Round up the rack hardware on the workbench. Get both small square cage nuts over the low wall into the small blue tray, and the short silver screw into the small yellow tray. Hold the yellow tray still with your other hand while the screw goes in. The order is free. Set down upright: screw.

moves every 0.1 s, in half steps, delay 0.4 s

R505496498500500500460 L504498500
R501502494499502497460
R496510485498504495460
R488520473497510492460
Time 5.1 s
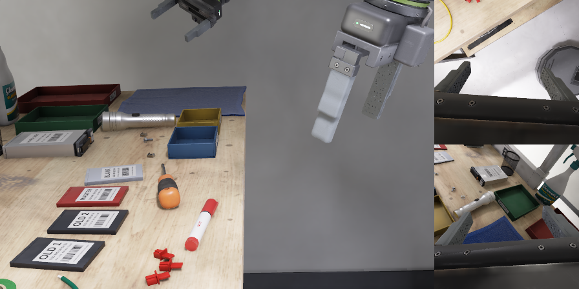C518 R466540607429542444430458558110e555469612 L529547402472595517561504579110e604529421

R482534459497516488460
R475542444495520482460
R472544437494524480466
R472542432496528480500
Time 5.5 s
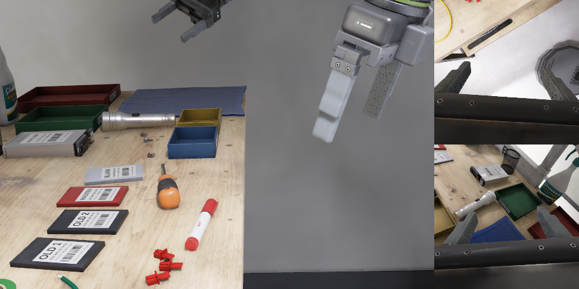C518 R464543604428544446431461561079e554470612 L530547402472595517561504579110e604529421

R474538431498528481500
R478532433500528485500
R480528434501530487500
R486524439501532487500
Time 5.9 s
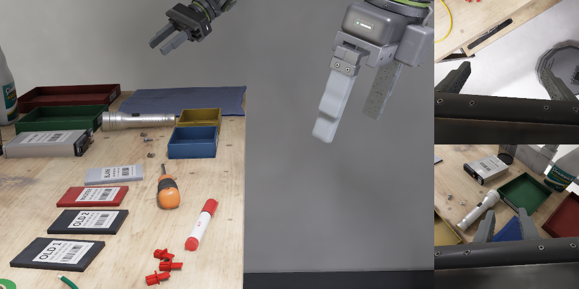C518 R457554591426552457438474574030e552475611 L530547402472595517561504579110e604529421

R491520443502534490500
R497516453500534491500
R504514462495532491500
R507516470493532490500
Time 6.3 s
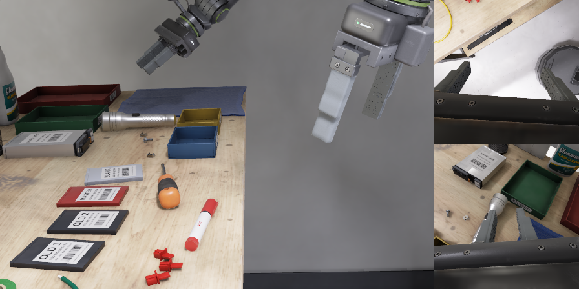C518 R450562575424561476457480588030e550485608 L530547402472595517561504579110e604529421

R506520472493534492500
R509522471491534491500
R512524473491534491500
R518526471491532491500
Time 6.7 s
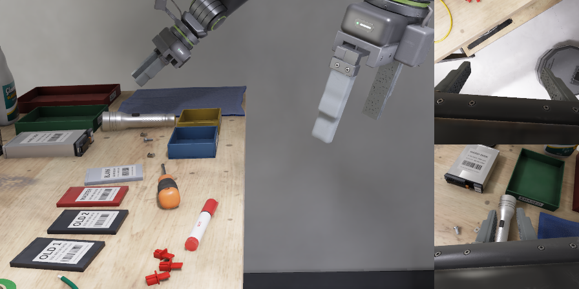C518 R449566566425565494479486597030e549497604 L530547402472595517561504579110e604529421

R520530470489532491500
R521532468490532489500
R523530469492528490500
R521524474493522492500
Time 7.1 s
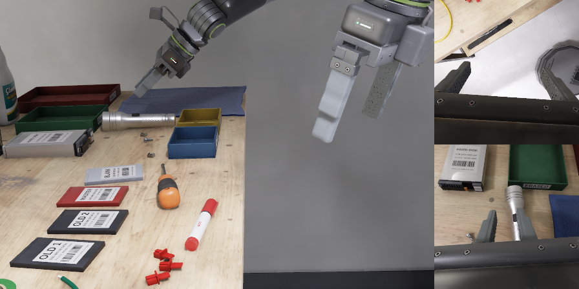C518 R451571561428570506501493600030e548510597 L530547402472595517561504579110e604529421

R515516482494514495500
R510508492497506497500
hold
hold
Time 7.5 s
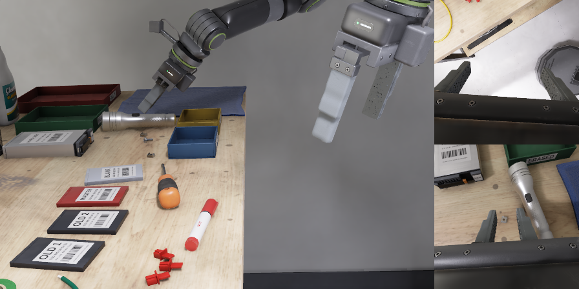C518 R455579553437576515523500597030e548521589 L529547402472595517561504579110e604529421

hold
hold
hold
hold
R504496500
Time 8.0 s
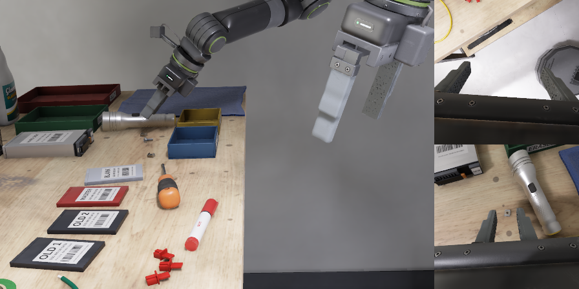C518 R456580553438577516524500597030e548523587 L530547402472595517561504579110e604529422

R504494500500502500500
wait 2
R502500501500500500497
R499506502500504500500
R497516503499510502500
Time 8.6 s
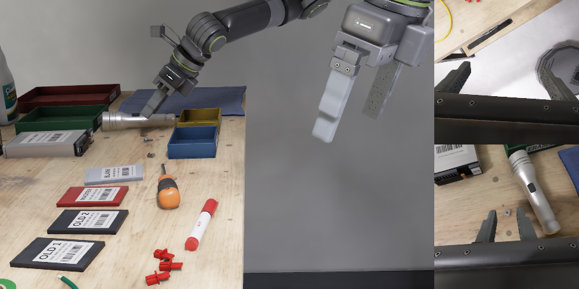C518 R456579553438577516525500597030e548523587 L530547402472595517561504579110e604529421

R489530504499518502500
R485540504500524500500
R488538503500520500500
R492530503500514500500
R496518505
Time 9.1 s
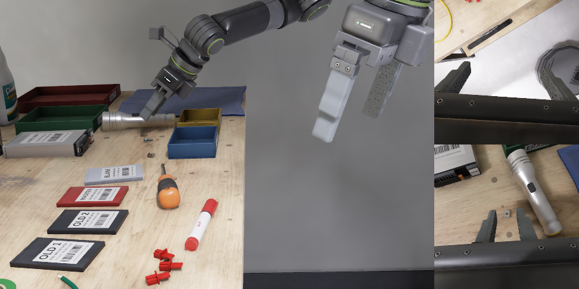C518 R454583553439576521533500595027e548527583 L530547402472595517561504579110e604529421

R498506504 L504498502
R501502503500500500482
hold
hold
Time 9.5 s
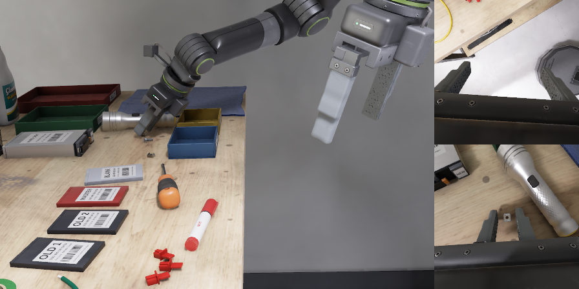C518 R451591554442577527543500590027e546532575 L529547402472595517561504579110e604529422

hold
hold
hold
hold
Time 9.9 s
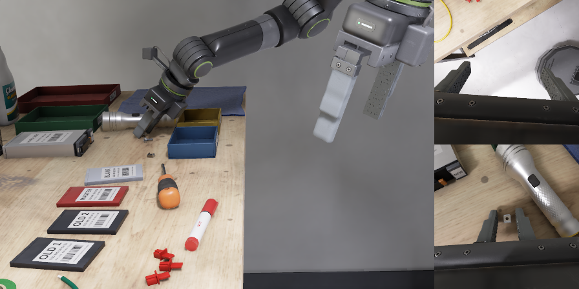C518 R451591554442577527543500590022e545532575 L530547402472595517561504579110e604529422

hold
R504494502
R505484498
R511468490501496503500
R523456480500492504500
R535452467500486504500
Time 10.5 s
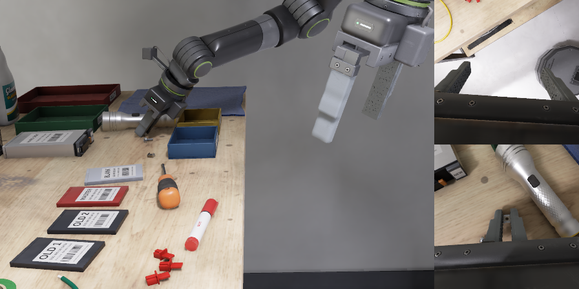C518 R451591554442577527543500590011e546532575 L529547402472595517561504579110e604529422

R542456456502480505500
R550466444502476505500
R558474436501472507500
R561480433501470507500
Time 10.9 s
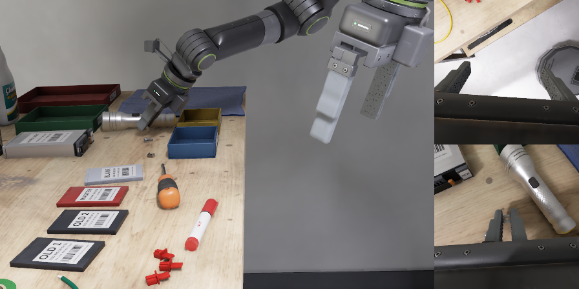C518 R455582550439575524537501593011e548530580 L529547402472595517561504579110e604529422

R564486432501470507500
R560494435501472507500
R553500443501476507500
R539504458500482504500
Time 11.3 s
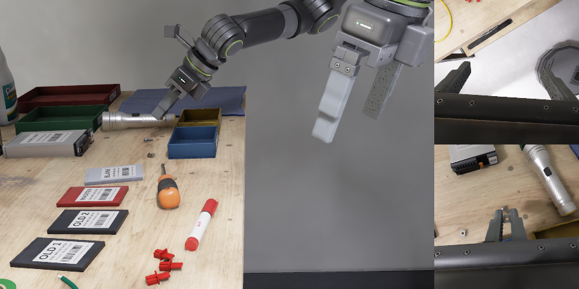C518 R465577538432572513520501598011e556533582 L529547402472595517561504579110e604529421

R522502475501488503500
R511500490
hold
hold
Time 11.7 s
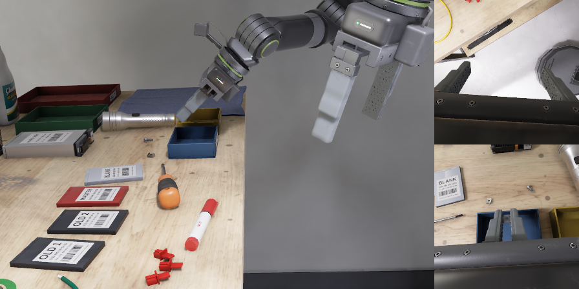C518 R478576524427569499499500600011e567540579 L530547402472595517561504579110e604529421

hold
hold
hold
R503508499
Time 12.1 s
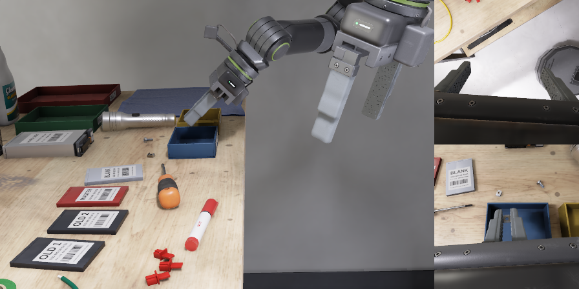C518 R479577522427568498497500600011e568541578 L529547402472595517561504579110e604529422

R501520498
R499534497
R498544499
R498540499
R500530500
R503520499
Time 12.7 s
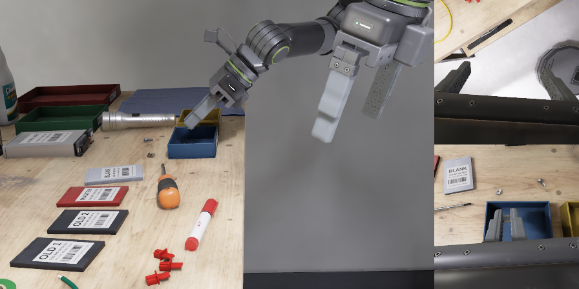C518 R479581522427568498497500600011e570542576 L529547402472595517561504579110e604529422

R503508499499500502510
R502502501
hold
hold
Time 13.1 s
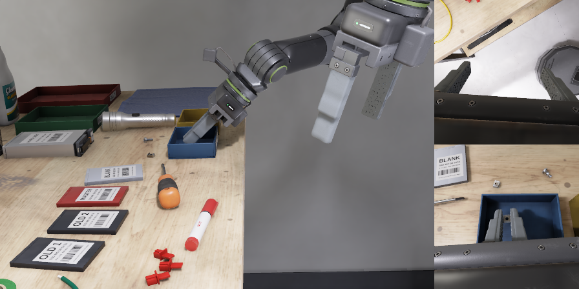C518 R478589522427568498497500600011e572545573 L529547402472595517561504579110e604529422

hold
hold
hold
hold
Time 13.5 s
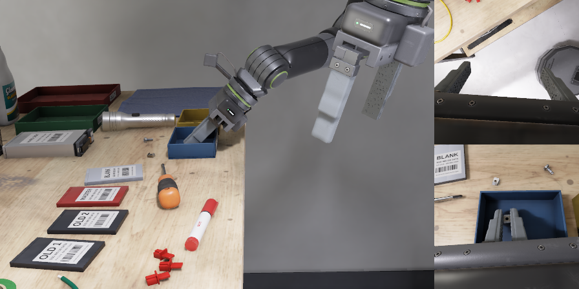C518 R478589522427568498497500600018e572545573 L529547402472595517561504579110e604529422

R503488499
R503480499
R500468500
R496460498499502497509
R485460493500506496500
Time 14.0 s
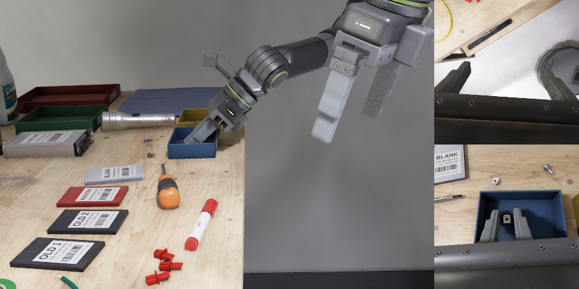C518 R478589522427568498497500600021e572545573 L529547402472595517561504579110e604529422

R474468490501510494500
R466484487500514491500
R461498484499516488500
R463506485501514489500
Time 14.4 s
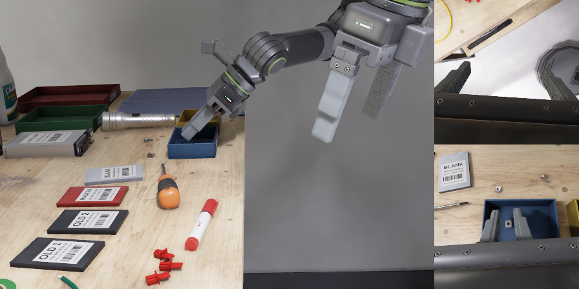C518 R476581521428569499499500600021e567543574 L529547402472595517561504579110e604529422

R470508489500512491500
R482506492500508496500
R489502495499504497500
R496500498
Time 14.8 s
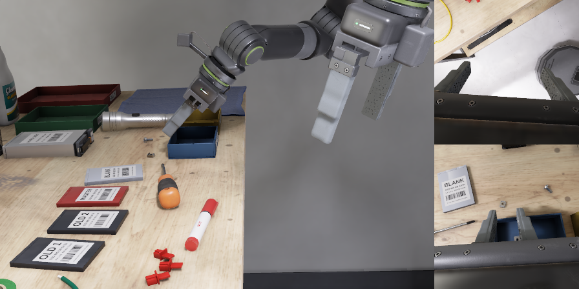C518 R466581518434575507511500599030e556543567 L529547402472595517561504579110e604529421

R502498501500502500500
hold
R503498499
hold
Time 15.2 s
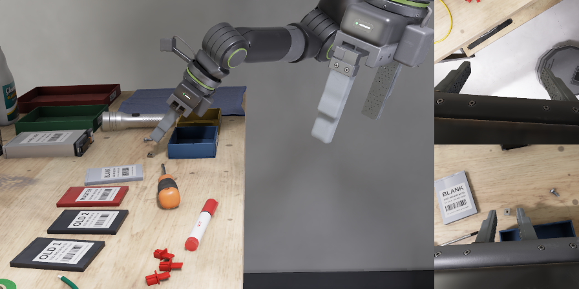C518 R464582517436577509514501599030e552543563 L529547402472595517561504579110e604529422

hold
R499504502500500500497
R495512502
R487522500
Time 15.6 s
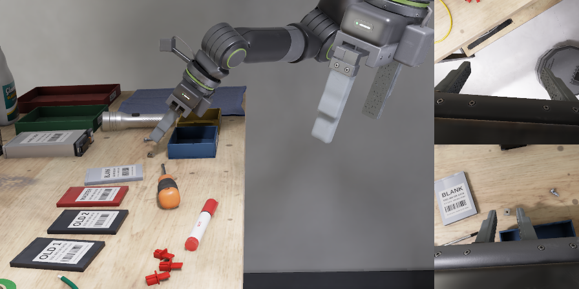C518 R464582517436577509515500599030e552543562 L529547402472595517561504579110e604529422

R483528499
R487526500
R493520501
R495512502
R497504501
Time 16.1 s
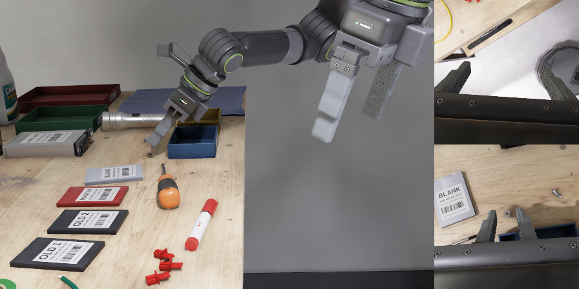C518 R461587517437577509515500599027e551544560 L529547402472595517561504579110e604529422

R502500501
hold
hold
R503498499500500500482
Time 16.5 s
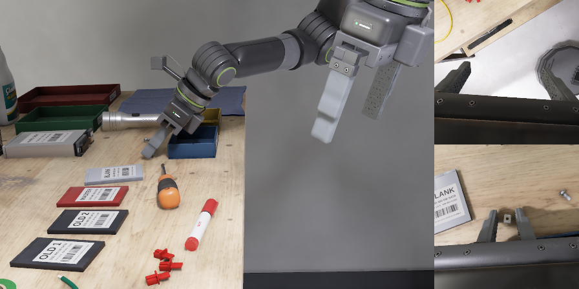C518 R459591518437577509515500599027e551544559 L529547402472595517561504579110e604529422

hold
hold
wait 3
R502498501
hold
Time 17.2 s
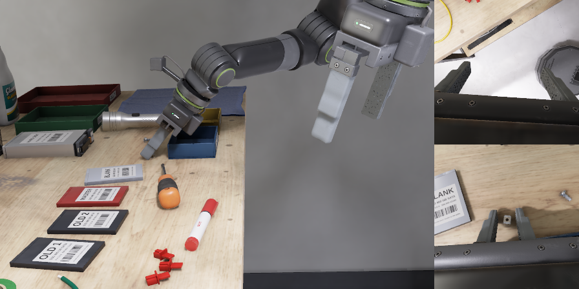C518 R459591518437577509515500599014e551544558 L529547402472595517561504579110e604529422

R502498501501500503497
hold
R504498500500500500500
hold
hold
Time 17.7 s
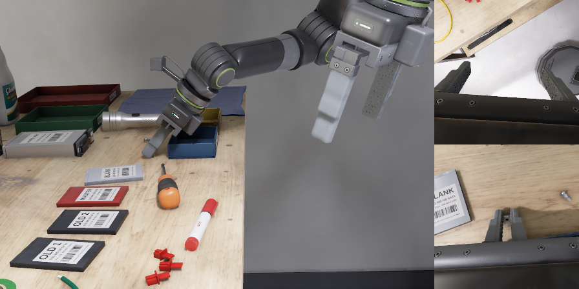C518 R459591518436577509515500599011e551544558 L529547402472595517561504579110e604529422

R504488502
R505476502499498502500
R516460509500496504500
R529450518500494509500
R546452530500490513500
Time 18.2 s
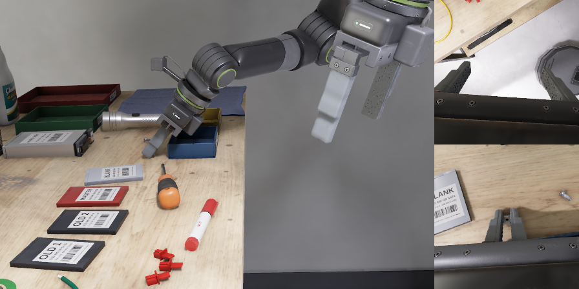C518 R459590518436576509515500599011e551544559 L529547402472595517561504579110e604529422

R559460540501486518500
R563472544502484521500
R562484542502484521500
R548492531501488516500
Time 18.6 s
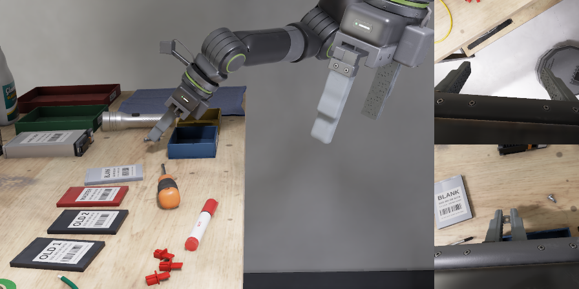C518 R466580523430571505508501600011e556541569 L529547402472595517561504579110e604529422

R529496518499492511500
R514500508
hold
hold
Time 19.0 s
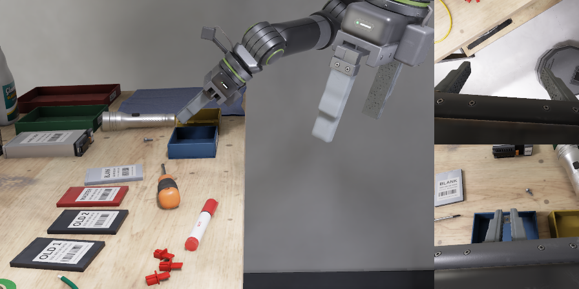C518 R477576530421562499498500600011e570537584 L530547403472595517561504579110e604529421

R503498499
hold
R504506500
R504518500
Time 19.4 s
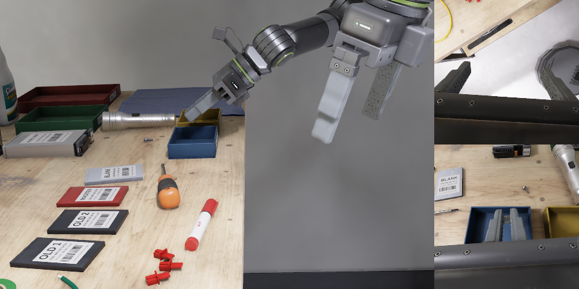C518 R478577531420560497497500600011e573536586 L529547402472595517561504579110e604529421

R502532501502500501500
R503542499
R504540500
R504532502
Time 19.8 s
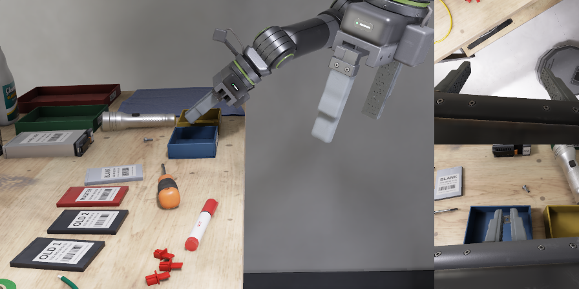C518 R479579531420560497497500600011e574537585 L529547402472595517561504579110e604529421

R504520502
R502510501500500500510
hold
hold
